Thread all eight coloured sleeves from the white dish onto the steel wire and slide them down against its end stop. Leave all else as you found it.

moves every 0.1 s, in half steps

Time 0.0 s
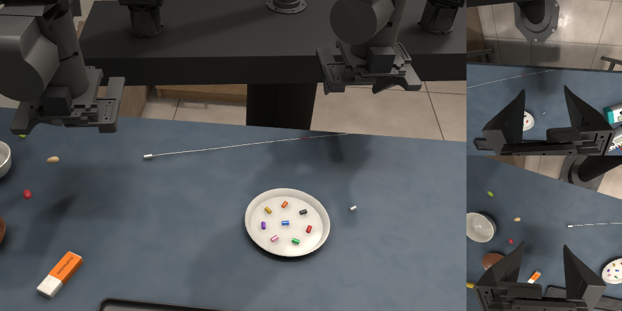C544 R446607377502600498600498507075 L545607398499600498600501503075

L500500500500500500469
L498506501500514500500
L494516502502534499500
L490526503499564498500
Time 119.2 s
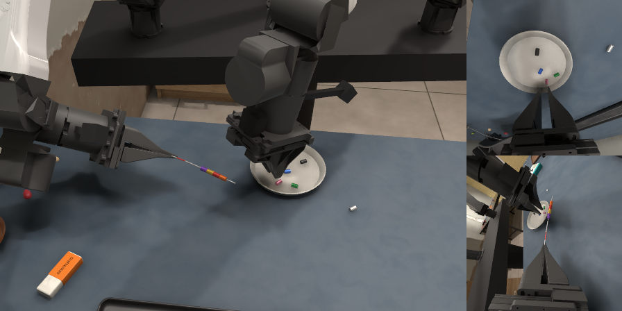C544 R477613368587548513473567431000 L514624369476596483559500419013

hold
hold
hold
L508526507507500497500
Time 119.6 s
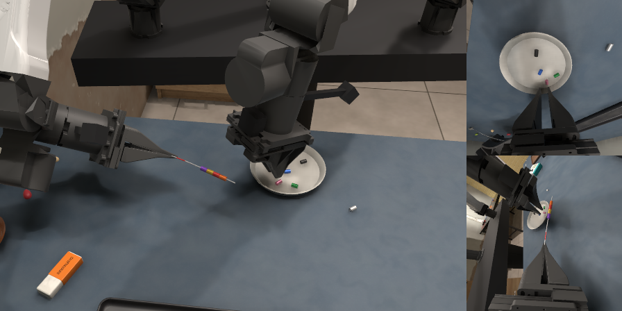C544 R477613368587548513473567431000 L514624369476596484557500418013

L509538505507494497500
L512548498505488493500
L515556490501486492500
L514560486498484491500
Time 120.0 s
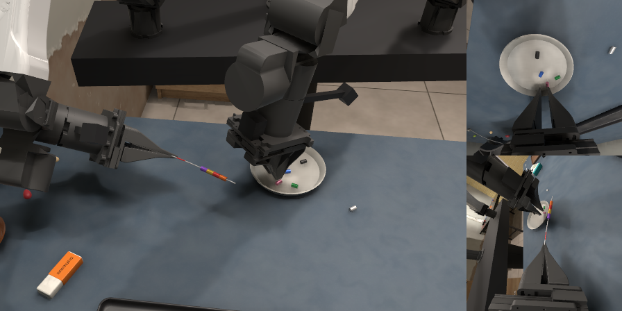C544 R477613368587548513473567431000 L515626370477596484559501419013

L516556482495486491500
L513548482
hold
hold
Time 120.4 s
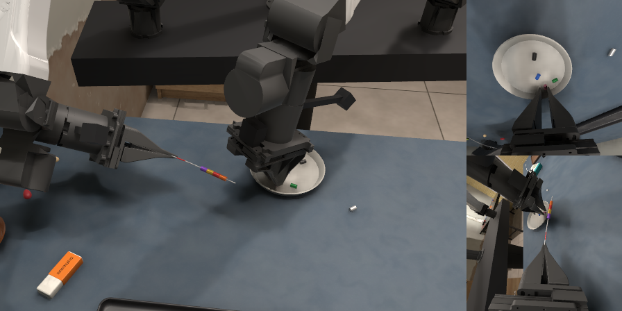C544 R477613368587548513473567431000 L515628368479596481561498421013

L512542493
hold
hold
hold
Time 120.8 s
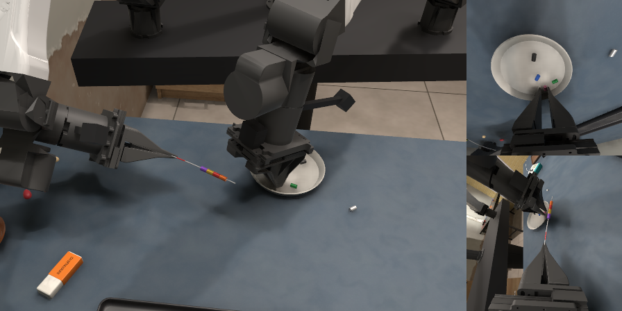C544 R477613368587548513473567431000 L515628368479596481561498421013

hold
hold
L506518495500496497487
L500502497500496500500
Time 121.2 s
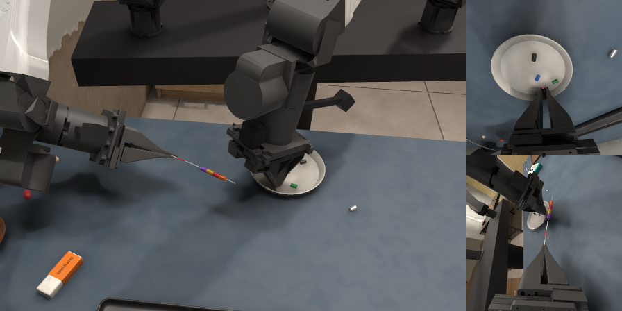C544 R477613368587548513473567431000 L515628368479596481561498421005

L500498497498496501500
hold
hold
hold
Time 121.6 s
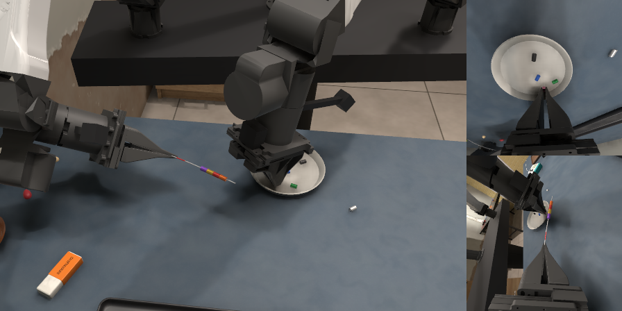C544 R477613368587548513473567431000 L515628368479596481561498421005

hold
hold
L500474497
L503448498498494501500
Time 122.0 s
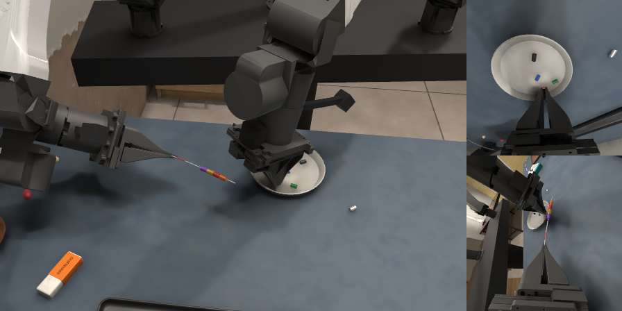C544 R477613368587548513473567431000 L515628368479596481561498421005

L505422496494484502500
L504402492488468504500
L492412481480442513500
L480424465473414524500
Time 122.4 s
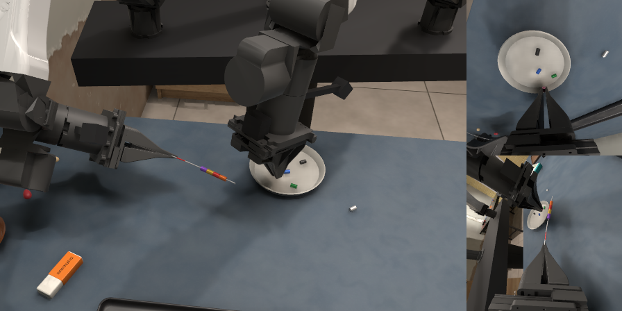C544 R477613368587548513473567431000 L515622368480595477570498429005

L471442454471394534500
L461464442467380542500
L455476434466374550500
L453474432464372557500
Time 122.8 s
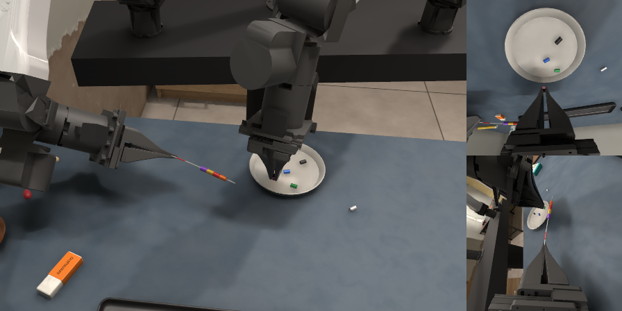C544 R477613368587548513473567431000 L513621365484591462593502464005

L453460428461374567500
L452440421456374573500
L451422416453378582500
L454410417452382587500
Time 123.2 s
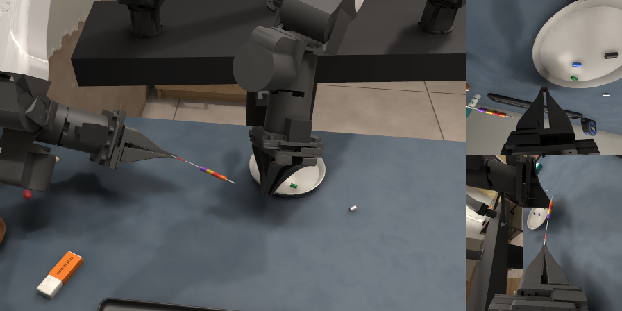C544 R477613368587548513473567431000 L510623358491582443594525521005

L459404423452390587500
L465402433455400587500
L469400443457410583500
L472400456457422578500
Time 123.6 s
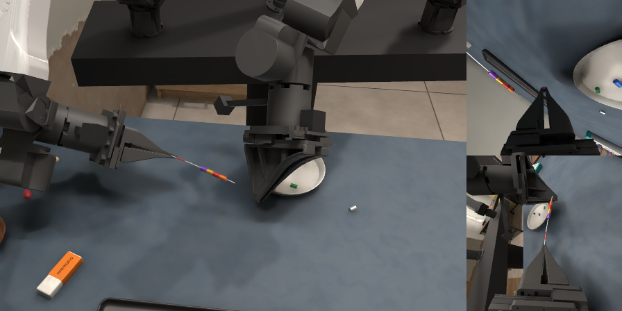C544 R477613368587548513473567431000 L507619352495570429566556550005

L474398467459434571500
L471398477462446564500
L470404488468460553500
L471410493473472542500
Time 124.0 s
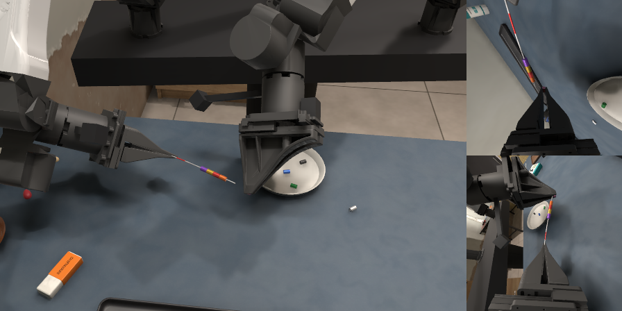C544 R477613368587548513473567431000 L503613351497560420539574555005

L479422493477480532500
L488436492482486522500
L497458493488490514500
L502476493495494509500
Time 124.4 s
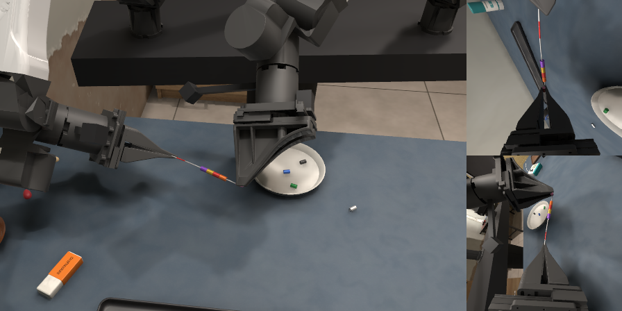C544 R477613368587548513473567431000 L501610351496557418531579553005

L503482495
L502482496497496505500
hold
hold
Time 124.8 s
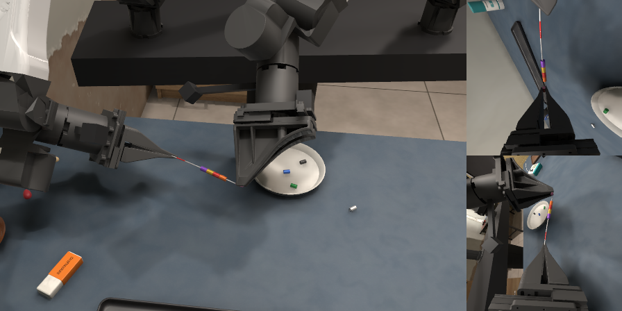C544 R477613368587548513473567431000 L501610351496557418530579553005

hold
hold
hold
hold
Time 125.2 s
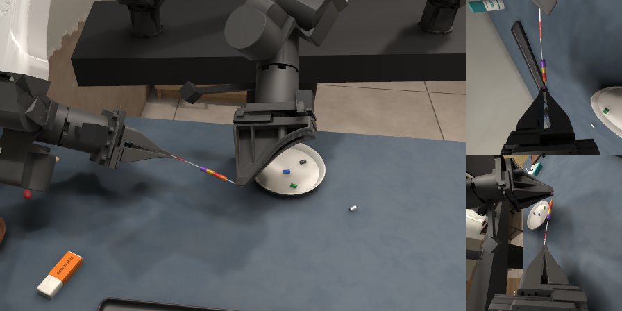C544 R477613368587548513473567431000 L501610351496557418530579553005

hold
hold
hold
hold
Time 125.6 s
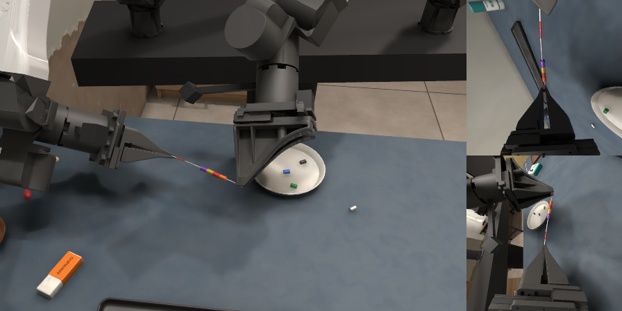C544 R477613368587548513473567431000 L501610351496557418530579553005

R500500503497498500500 L508482494493500495500
R501500504497496500500 L513484494493502485500
R500500503497498500500 L515484493492502483500
R500502503500500500500
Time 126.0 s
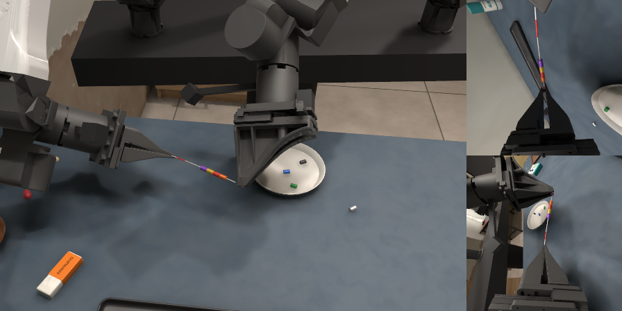C544 R477613368587548513473567431000 L502610351498557418534578553005

hold
hold
hold
hold
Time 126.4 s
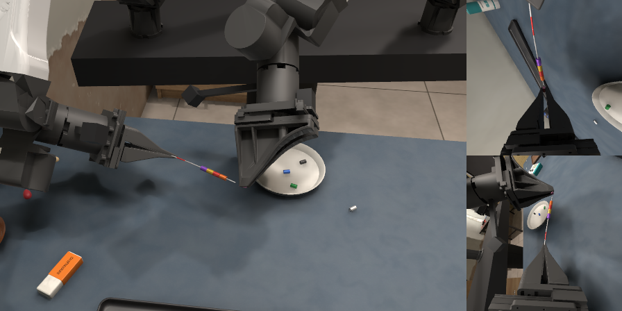C544 R477613368587548513473567431000 L503610351498556417536578552005

L503484498496500498500
L499484498497502500500
hold
hold
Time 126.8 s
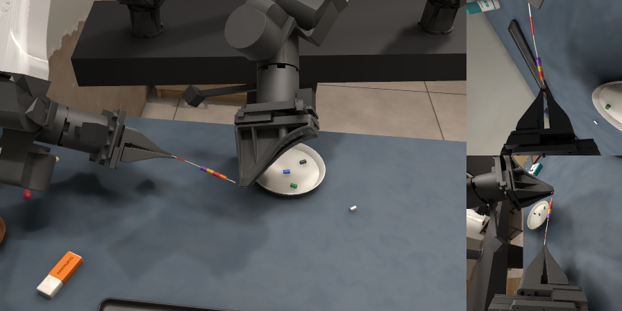C544 R477613368587548513473567431000 L503610351498556417536578552005

L499482498497498505500
L498480497496496508500
hold
L499482498497498505500
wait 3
L496484501499502506500
L491486505501504507500
L485488507502508509500
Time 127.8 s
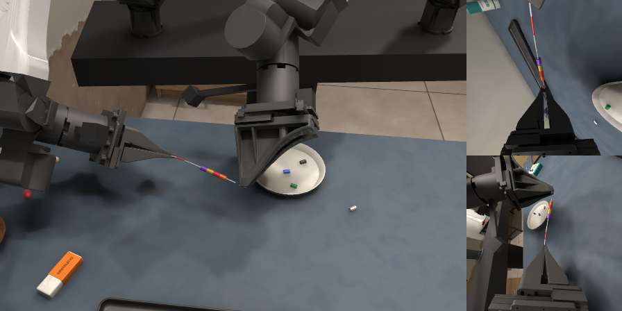C544 R477613368587548513473567431000 L503610351498556417535578552005

L479490512505510509500
L476490514506512511500
L476490514507512512500
L479490512
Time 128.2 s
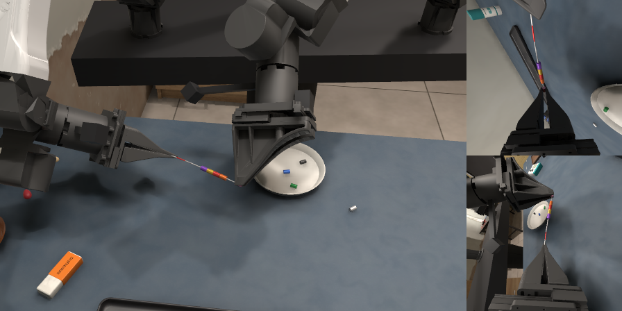C544 R477613368587548513473567431000 L501611352495558419536577552005

hold
hold
hold
R500502503503500500500 L485482504500504510500
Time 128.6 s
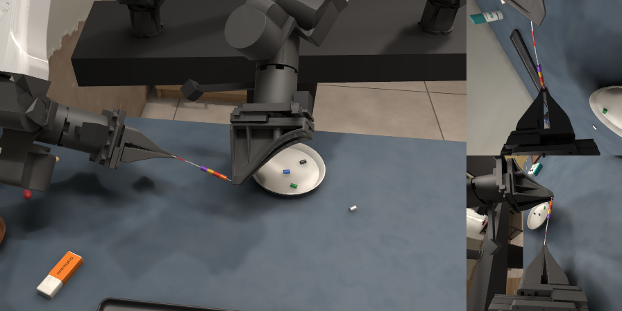C544 R477613368587548513473567431000 L500611353492559420536577553005

L481480502500504513500
L478478502500506516500
L476476502499506518500
L476474502499504518500
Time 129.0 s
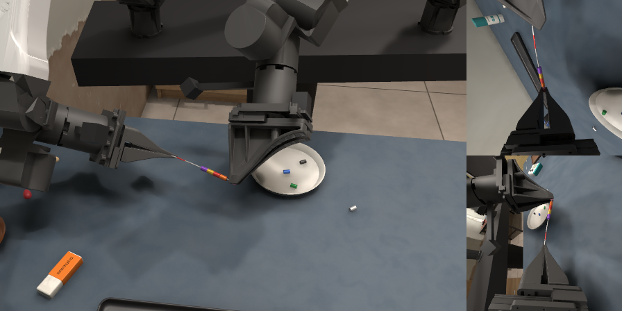C544 R477613368587548513473567431000 L499611353490560420535577553005

L476474502499504518500
L477476503501504517500
L477476503501504517500
L477476503501506517500
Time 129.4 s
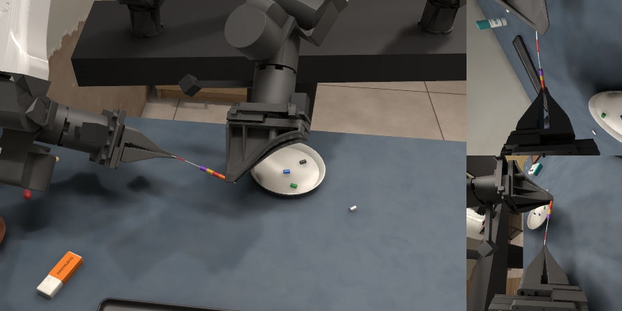C544 R477613368587548513473567431000 L497611354487560421533577554005

L477476503
L477474503500506516500
L477474503500504516500
L478474502500504516500
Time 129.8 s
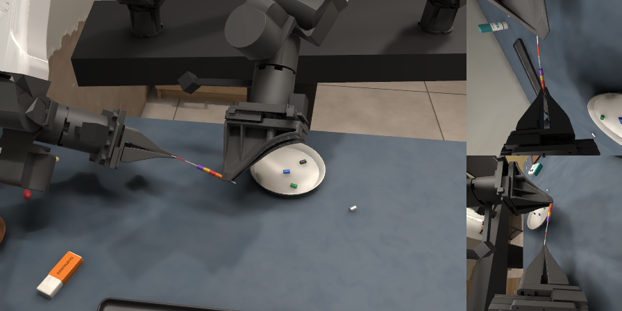C544 R477613368587548513473567431000 L496611354485561422533577554005

L478474502500504516500
hold
hold
L483472498
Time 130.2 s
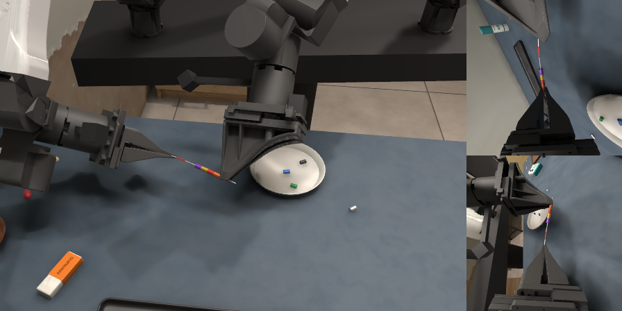C544 R477613368587548513473567431000 L496611355483562423532577555005

L483472498497502512500
hold
L485472497
hold
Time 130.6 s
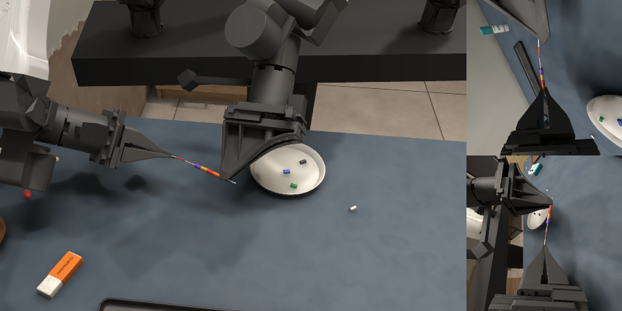C544 R477613368587548513473567431000 L495611355483562423532577555005

hold
hold
hold
hold
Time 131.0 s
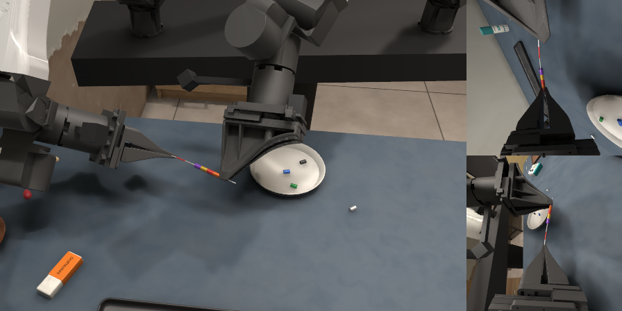C544 R477613368587548513473567431000 L495611355483562423532577555005

hold
hold
hold
hold
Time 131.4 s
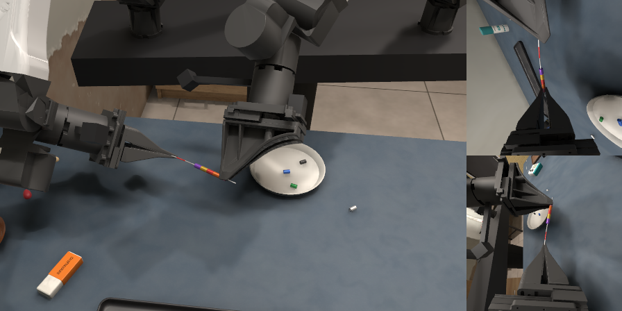C544 R477613368587548513473567431000 L495611355483562423532577555005

hold
hold
hold
hold
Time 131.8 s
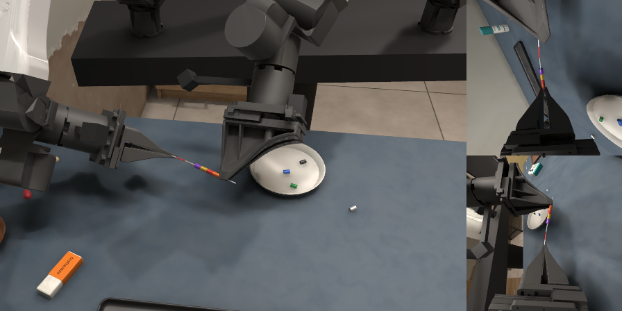C544 R477613368587548513473567431000 L495611355483562423532577555005

hold
hold
hold
hold
hold
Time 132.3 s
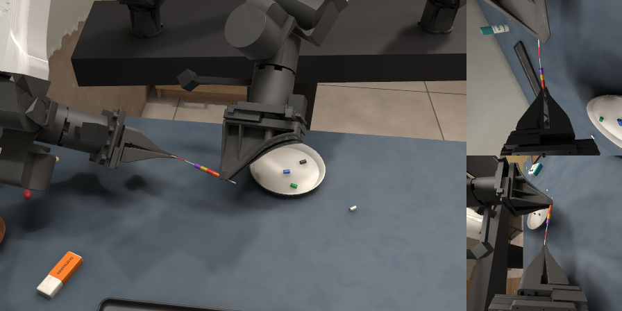C544 R477613368587548513473567431000 L495611355483562423532577555005

hold
hold
hold
hold
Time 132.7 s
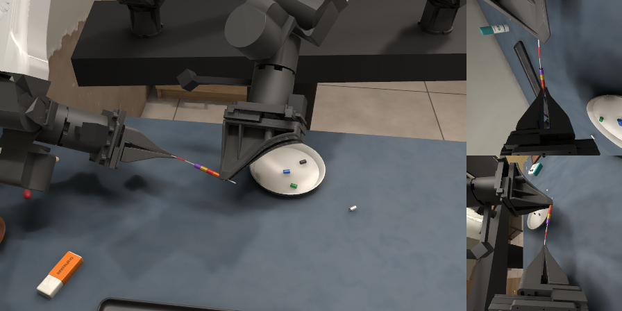C544 R477613368587548513473567431000 L495611355483562423532577555005

hold
hold
hold
hold
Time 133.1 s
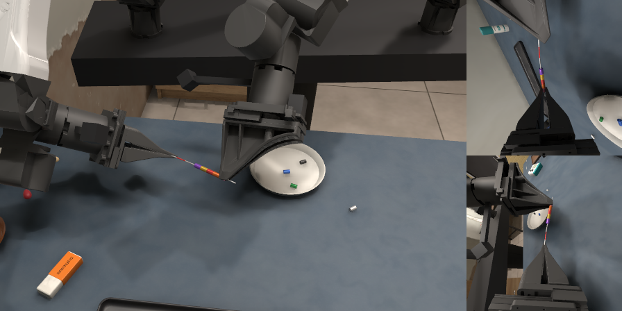C544 R477613368587548513473567431000 L495611355483562423532577555005

hold
hold
L485472497497502512521
hold
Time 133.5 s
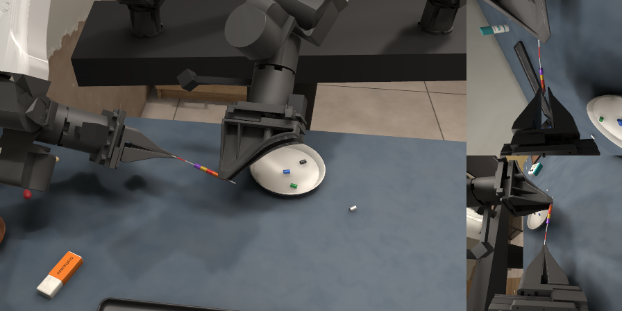C544 R477613368587548513473567431000 L495611355483562423532577555024

hold
hold
hold
hold
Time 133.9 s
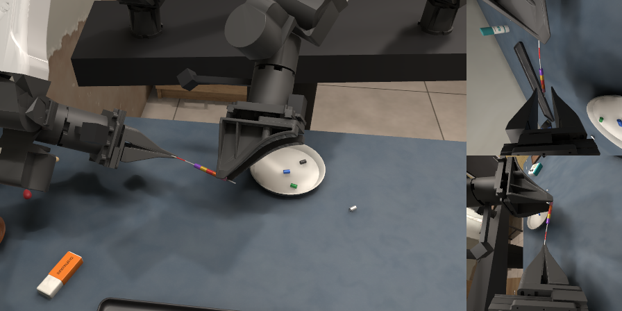C544 R477613368587548513473567431000 L495611355482562424532577555026

hold
hold
L509454505496502511500
L531442516497508505500
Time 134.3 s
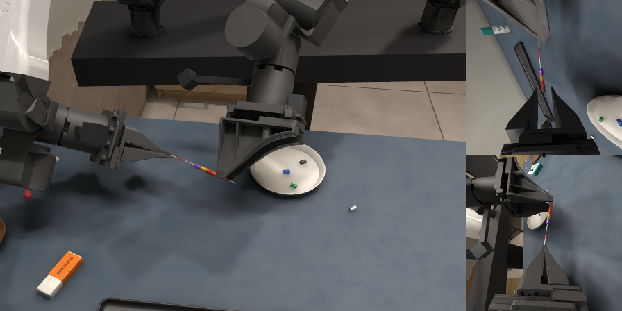C544 R477613368587548513473567431000 L496611355482562424532577555026

L553458537501530479500
L564474548506558449500
L557484549507584428500
L552504556508604414486
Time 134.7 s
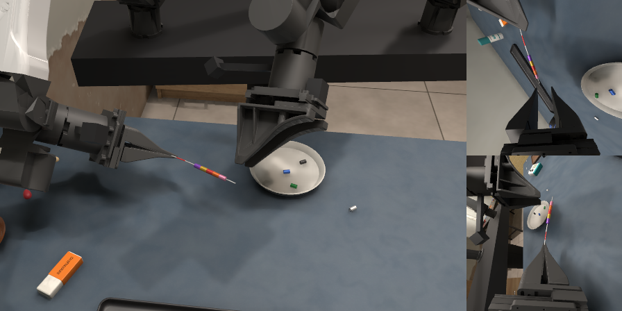C544 R477613368587548513473567431000 L502608359480565427549572550026

L552528568513618408500
L552532574514628409500
L556534573515634416500
L564542574517640419500
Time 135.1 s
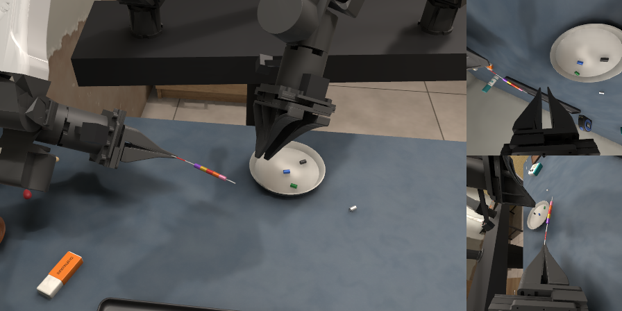C544 R477613368587548513473567431000 L509612366476577440589541517012

L574552574520644423500
L576556570522646428500
L574554564521650437500
L570550559520650445500
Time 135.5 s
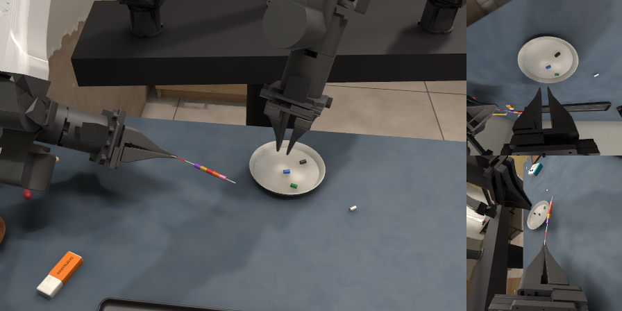C544 R477613368587548513473567431000 L518617373473589463589508454012

L561542551517642458500
L547536539515630470500
L537546530511606481500
L527558524511582488500
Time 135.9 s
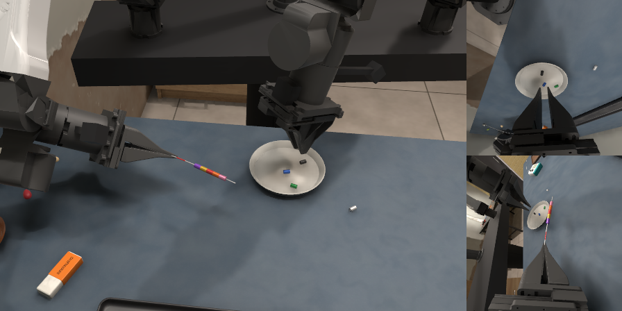C544 R477613368587548513473567431000 L524620378472594482553499415012

L519556521509558493500
hold
hold
hold
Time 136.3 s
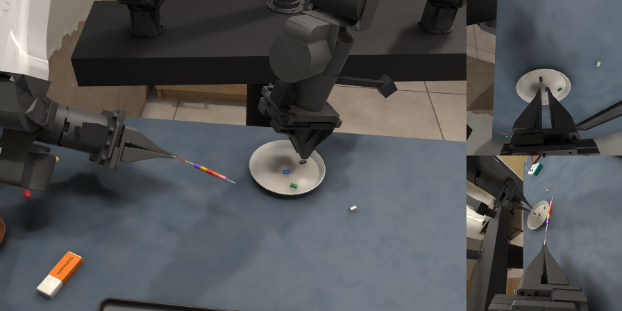C544 R477613368587548513473567431000 L525623378470595486538498407012

hold
L508538514507506499500
L506544511506506501500
L504552512507506502500
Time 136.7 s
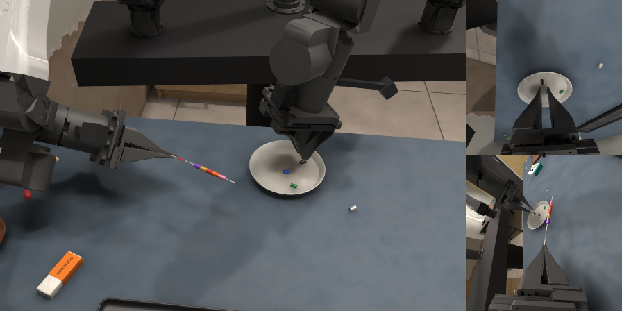C544 R477613368587548513473567431000 L526625379471595488536499407012

L498552510
L494550505505506506500
L494548505
hold
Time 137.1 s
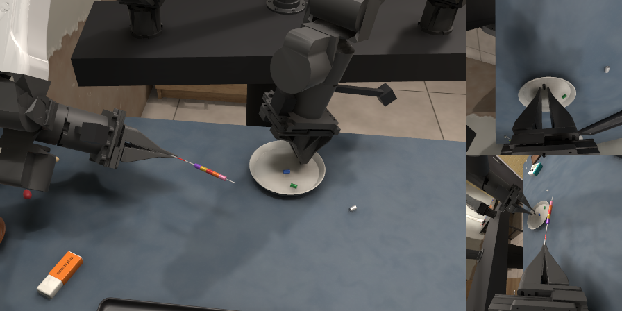C544 R477613368587548513473567431000 L526628380470595489535500406012

hold
L497532502
hold
hold
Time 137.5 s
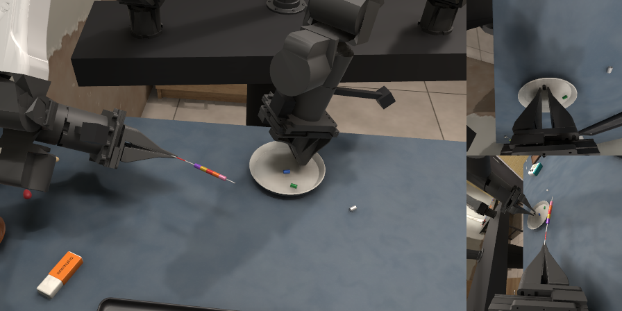C544 R477613368587548513473567431000 L525628380469594489535500406012

L501530504504504502500
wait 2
L501514502501504502488
L500502497498502501500
L500500497
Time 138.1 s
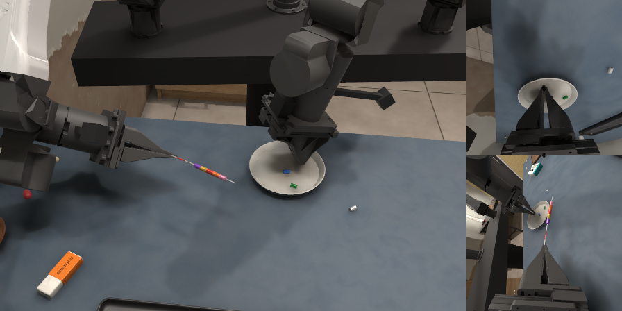C544 R477613368587548513473567431000 L525628380469594489534500406005

hold
L500500497
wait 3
L498464494497502502500
L497432493494500505500
L496412488493482503500
L491400479491458505500
L476412460486424511500
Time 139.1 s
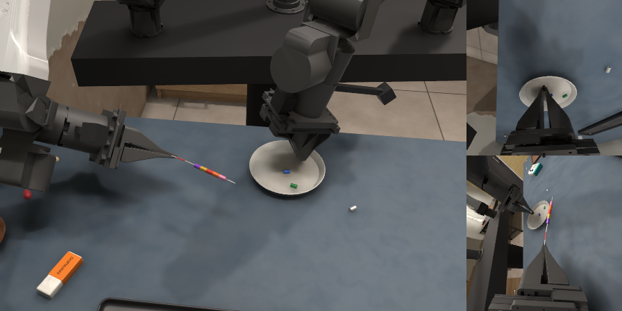C544 R477613368587548513473567431000 L525625380469594488538501407005

L466442445484394518500
L468484444485374522500
L464516442486362527500
L459532436483356534500
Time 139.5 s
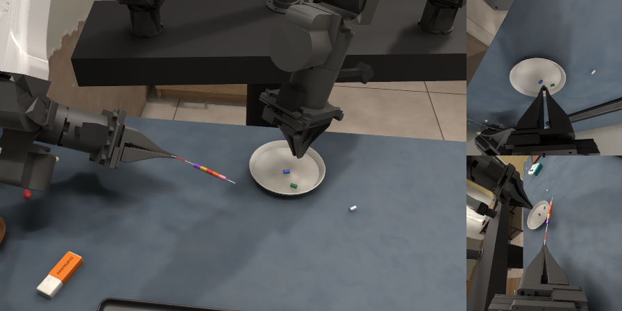C544 R477613368587548513473567431000 L522620374473592471575501434005

L459548436486354540500
L461552432483354547500
L461546426483356555500
L459530420476358563500
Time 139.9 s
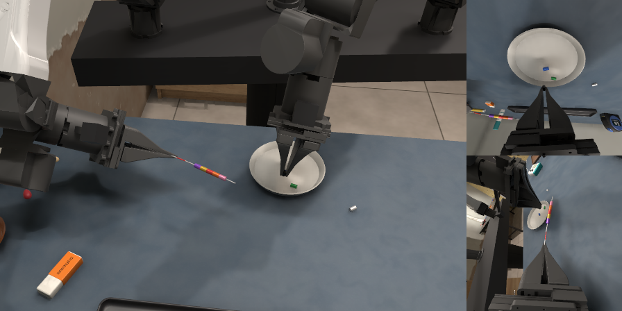C544 R477613368587548513473567431000 L517623366482585451598515489005

L457508414471364572500
L457492414466372576500
L462482420466382576500
L466474432468398575500
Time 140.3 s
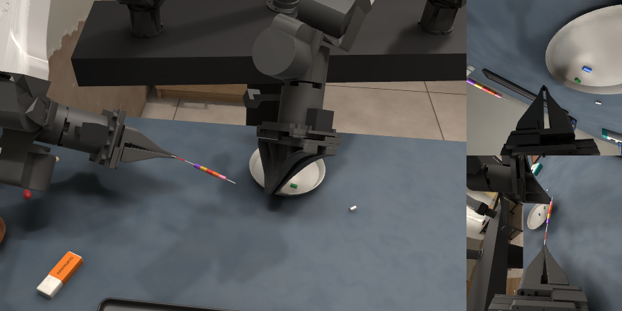C544 R477613368587548513473567431000 L511621357490574433581545538005

L471466444468410572500
L473454460468426566500
L473440473471438559500
L472426484472454551500
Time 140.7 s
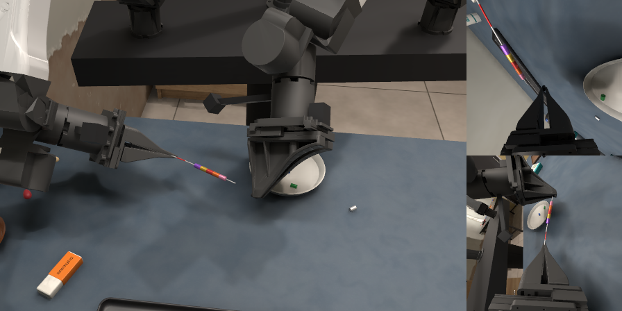C544 R477613368587548513473567431000 L506616351495563423547570554005

L475416492474466541500
L482422494478478533500
L491432492483484524500
L497450490488490517500
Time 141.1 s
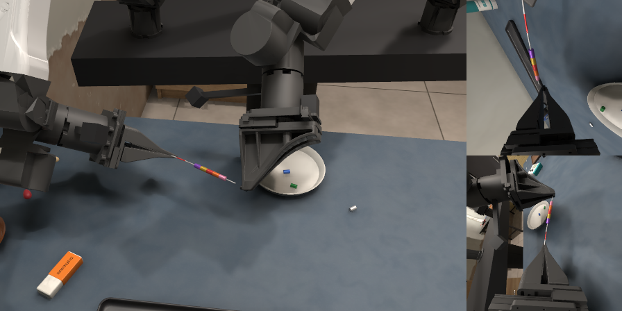C544 R477613368587548513473567431000 L503612352496558419533577554005

L500468490493492511500
L499476493
L499478493495496507500
hold
